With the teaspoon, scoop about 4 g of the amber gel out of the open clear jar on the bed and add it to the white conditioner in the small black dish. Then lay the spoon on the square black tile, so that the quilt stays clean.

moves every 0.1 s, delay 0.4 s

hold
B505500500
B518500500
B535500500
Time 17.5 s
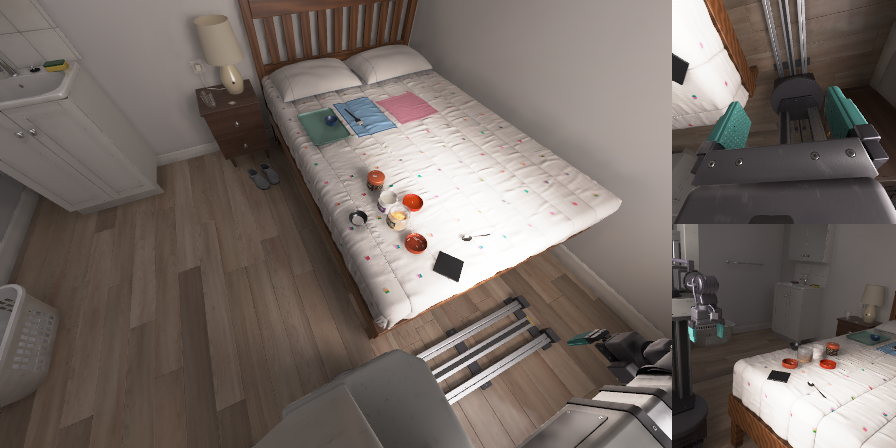C557 R645648250500600500540500408094e622599239

B546500500
B548500500
B538500500
B522500500
hold
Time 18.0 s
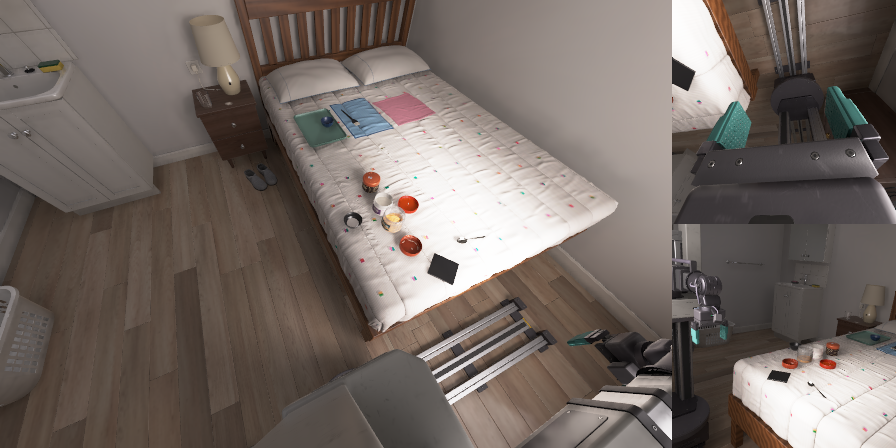C557 R645647250500600500540500408094e623599239

hold
hold
hold
hold
R500500501500500500460
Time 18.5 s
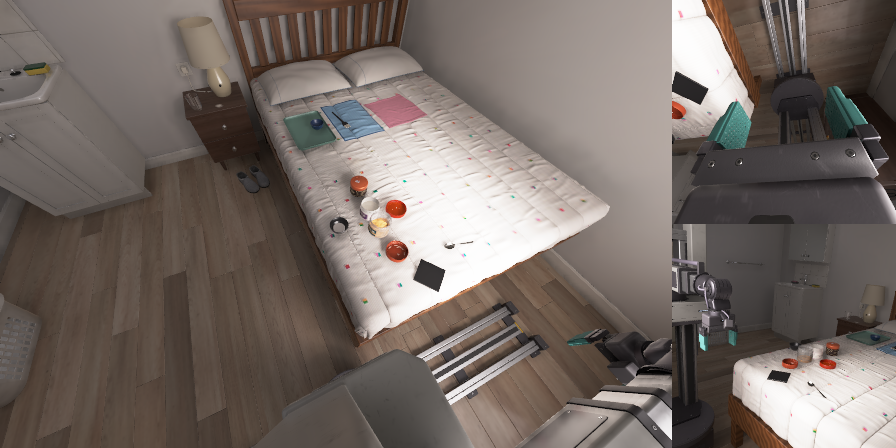C557 R645648250500600500540500408094e623599239

R499500509500500501460
R498500518500500501460
R497500531501499502500
R496500541501499503460
R494500552501500505460
R493500561501500506460
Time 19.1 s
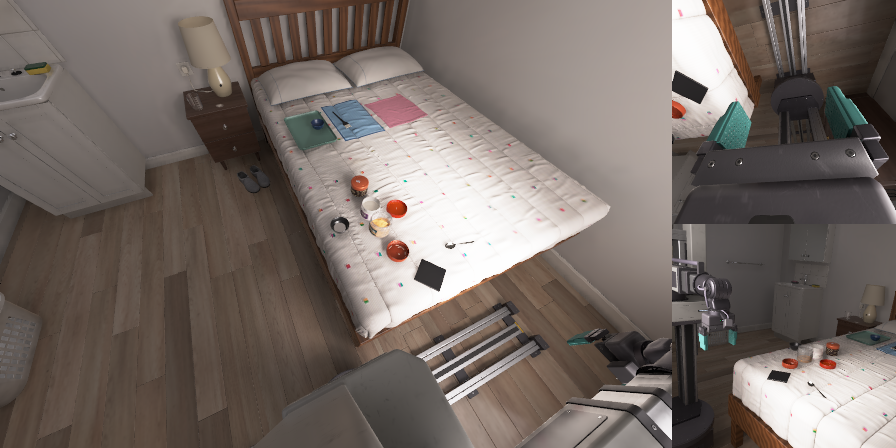C557 R645648250500600500540500408093e622599240

R492499565501501506500
R492499567501501506500
R492499567500502506500
R492499566499502507500
R492498566499503507500
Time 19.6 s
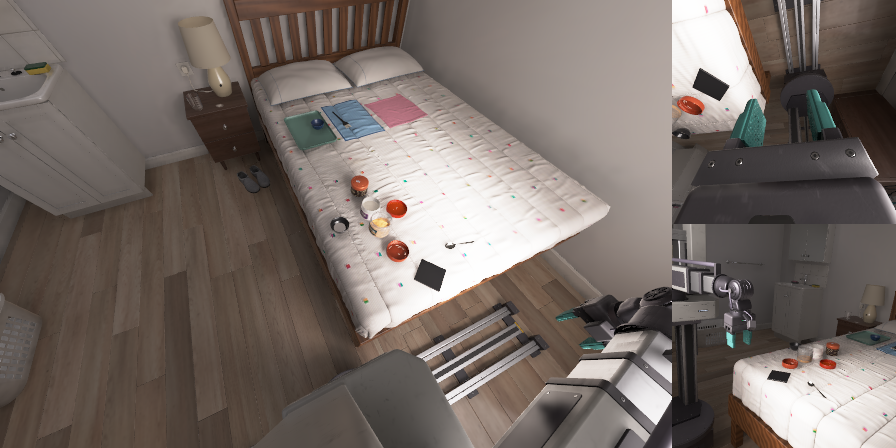C557 R643647271494600501540503408048e625599257

R492498566499503506500
R492498567498504506500
R492498567498504506500
R492498566497505506500
R493497566497505506500
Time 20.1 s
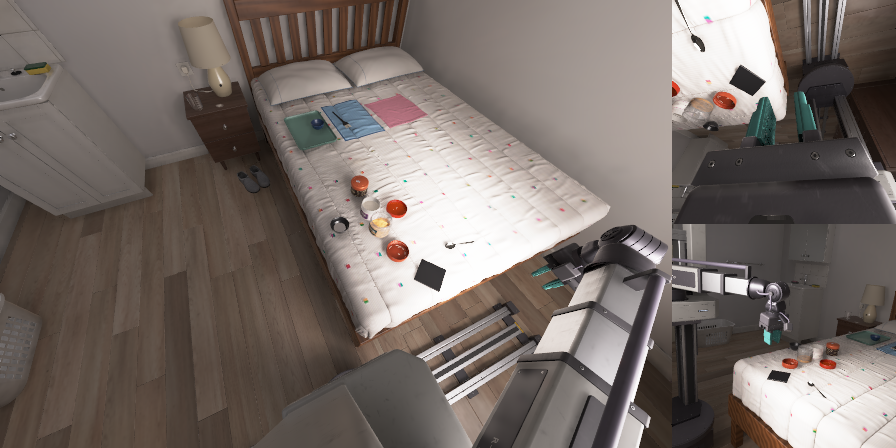C557 R639647302484599500537506407026e628599285

R493497566496505506500
R493497565496506506500
R493497557496505505500
R495498548497505504500
R497498534498503503500
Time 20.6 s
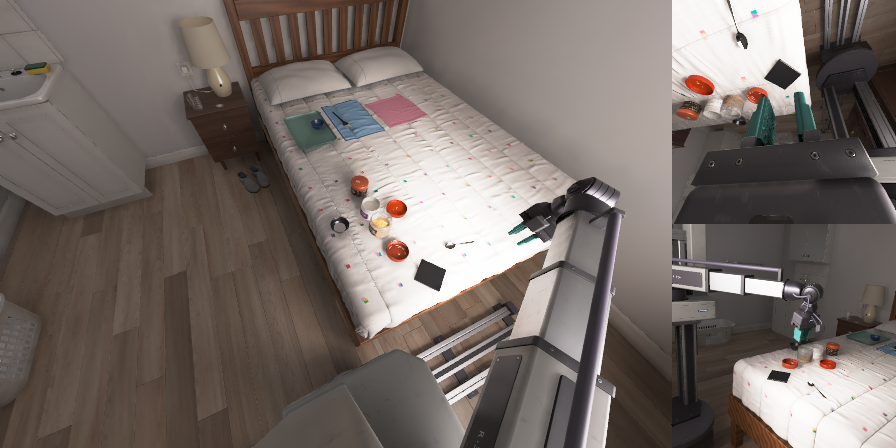C557 R635646333475597497530504405026e632599315

R498499523499502502500
R499499511
hold
hold
R500500500
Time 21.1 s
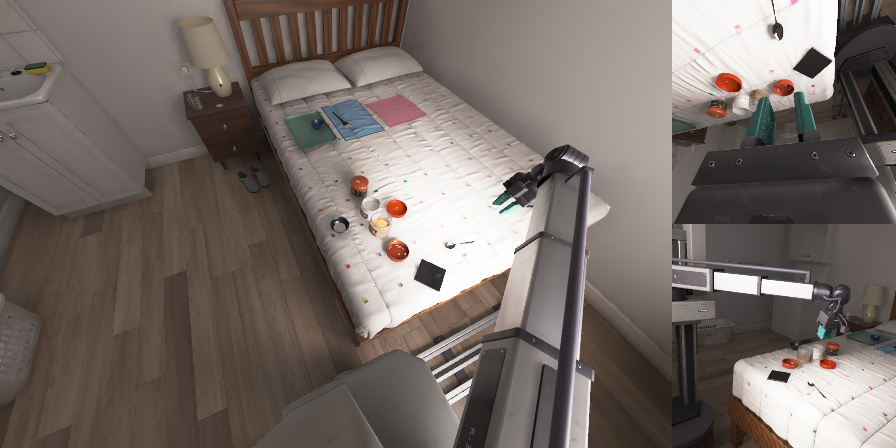C557 R633645357468595493523500403026e634599341

hold
R500501500
R500505500e500505500
R500511500e500511500
R500517500e500517500
R500523500e500521500
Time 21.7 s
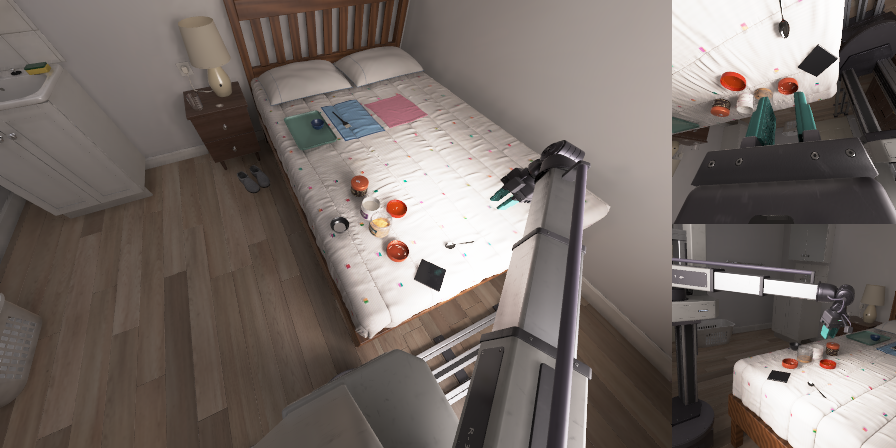C557 R633645361467594493522500402026e635599344

R500527500e499524500
R500533500e498526500
R500532500e498526500
R500531500e499525500
R500532500e500526500
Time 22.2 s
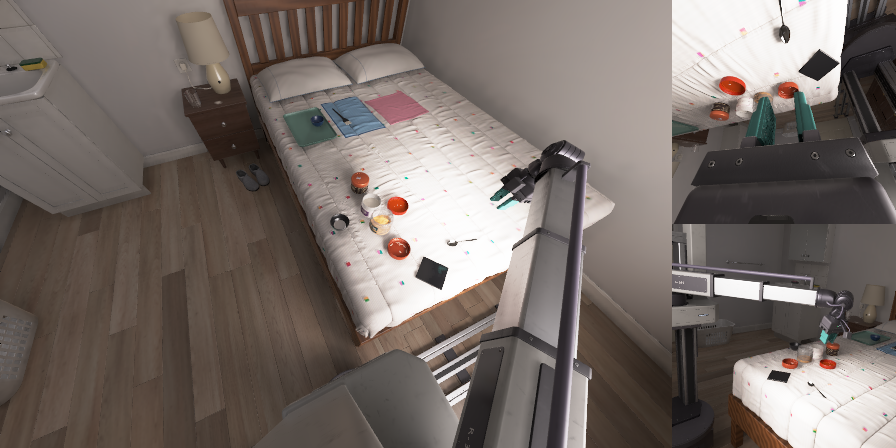C557 R633645361467594493522500402026e635598344

R500531500e500525500
R500531500e500525500
R501532500e500526500
R501532500e500526500
R500531500e500525500
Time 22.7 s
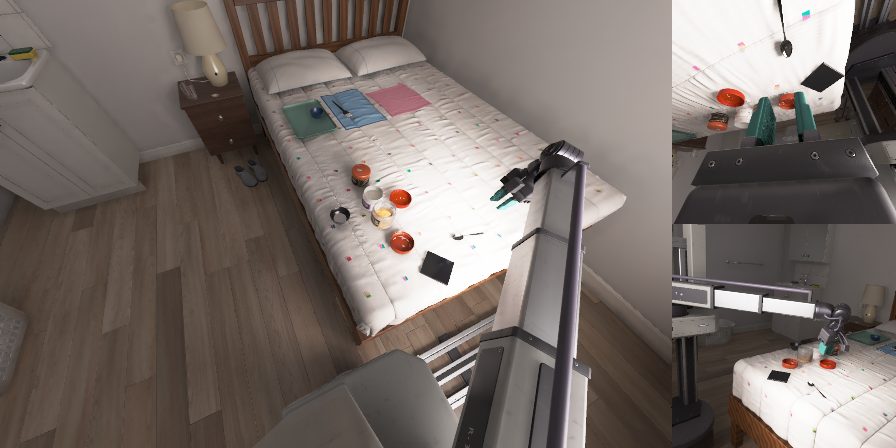C557 R632645361468595493522500402026e634598344

R500531500e500525500
R500532500e499526500
R500531500e500525500
R500531500e500526500
R500531500e500526500
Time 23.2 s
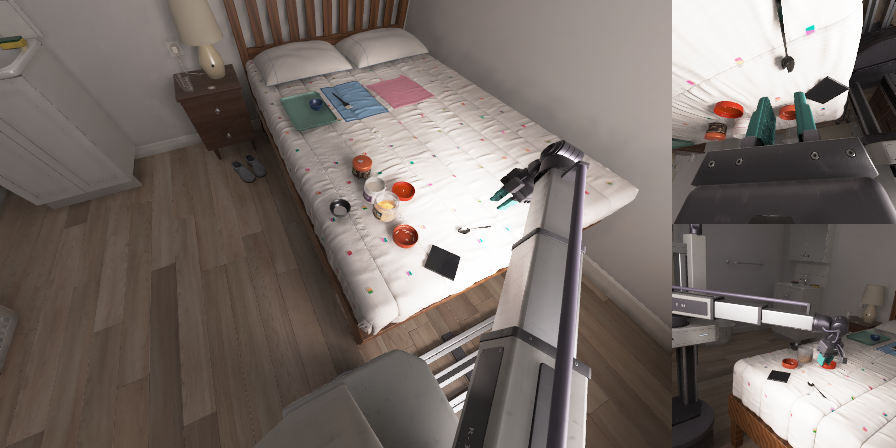C557 R633645361468595493522500402026e634598344

R500531500e500526500
R500529500e501526500
R500524500e502525501
R500518500e502518501
R500509500
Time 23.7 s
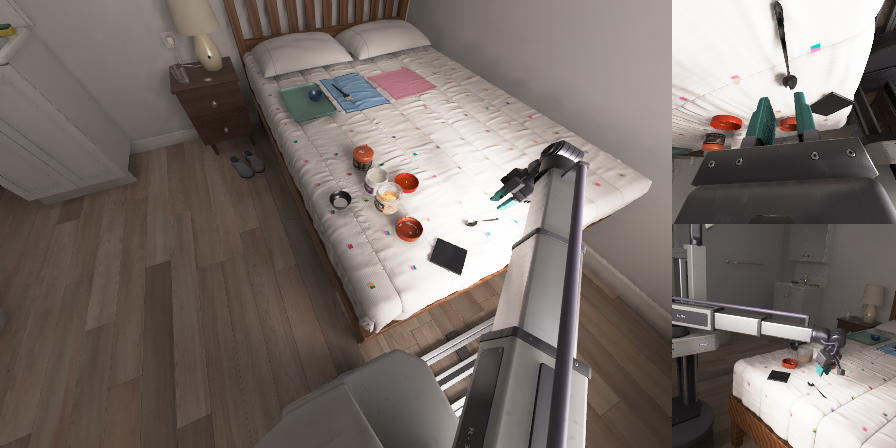C557 R633645361468594493522500402026e634599344

hold
hold
R495500495500501500500
R492500491500502500500
R492500491
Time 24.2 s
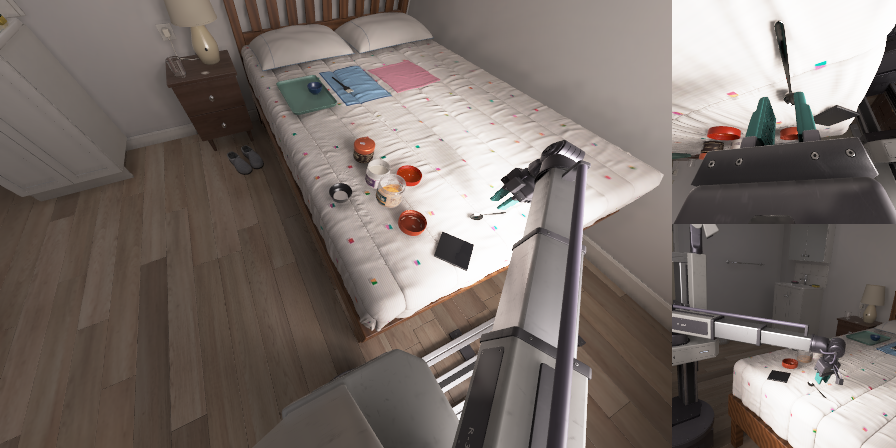C557 R633645361467594493522500402026e635599344

hold
hold
hold
R500501500
R500506500e501506501
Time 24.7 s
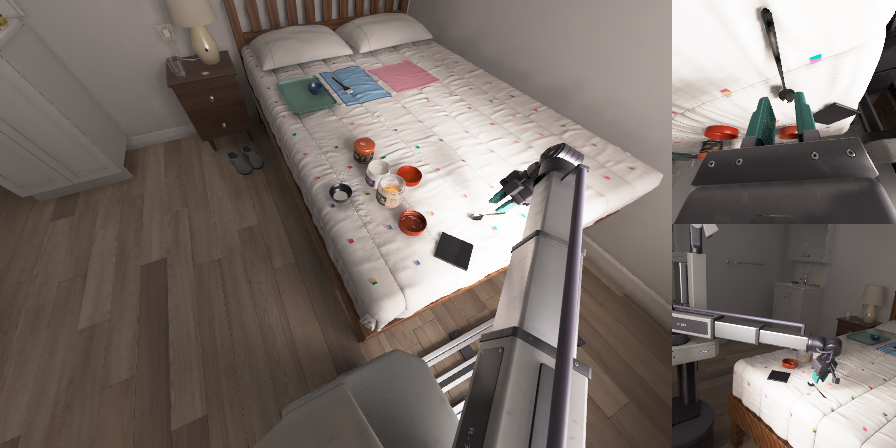C557 R630645359467594493520500402026e633599341

R500514500e501514500
R500522500e500521500
R500525500e500525500
R500523500e501523501
R500515500e501516501
hold
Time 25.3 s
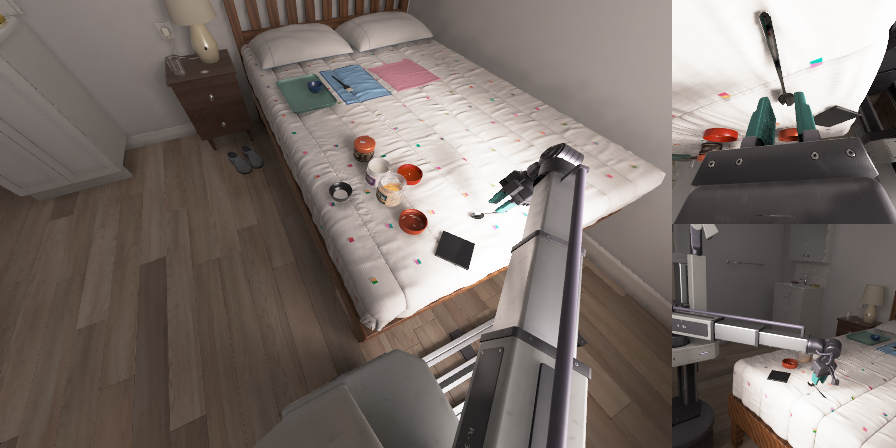C557 R630645358467594493520500402026e632598341

hold
hold
R500500500
hold
R500501500
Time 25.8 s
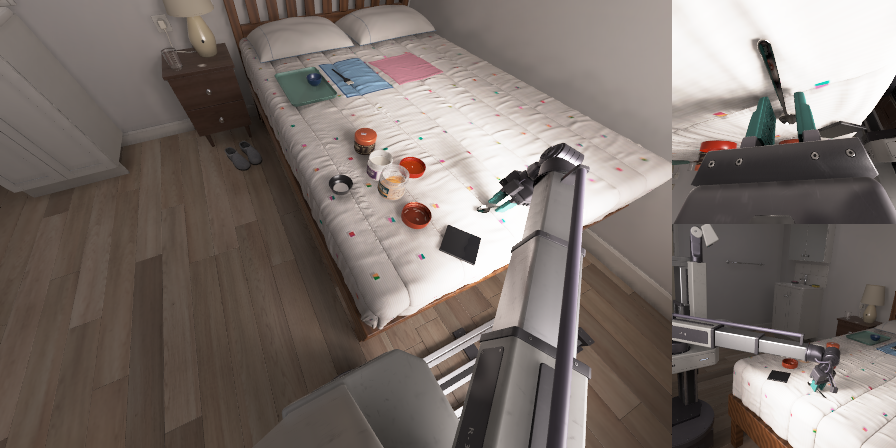C557 R630645358467594493520500402026e632599341

R500502500
R500503500
R500504500
R500504500
R500505500
R500505500
R500500500e500499500
R501503501
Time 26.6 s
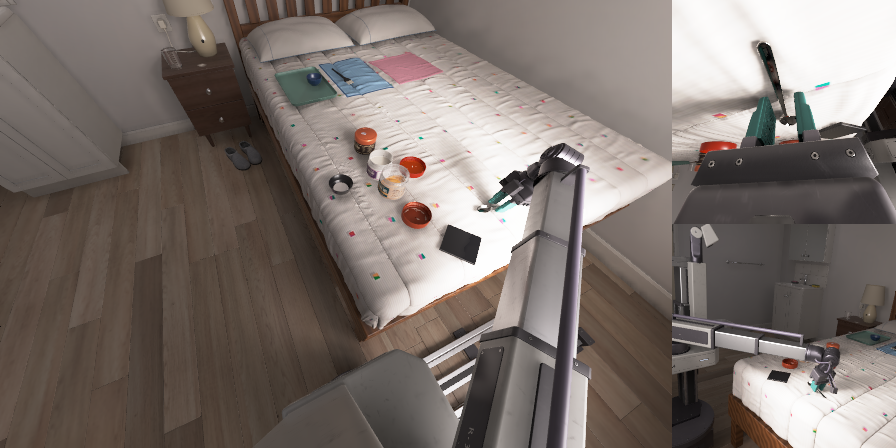C557 R630645358467594493520500402026e632599341

hold
hold
hold
R501502501
R501500501
